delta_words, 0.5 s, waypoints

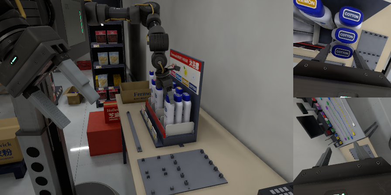R -118 133 280, 63 77 -14, -75 64 16, 70. L 109 373 894, 26 96 7, 23 0 -97, 72. Base. Camera 607, -1 38 93, 100 1 0

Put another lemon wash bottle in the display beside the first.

R right 0 L left 12 up 58 away 34 B500500500
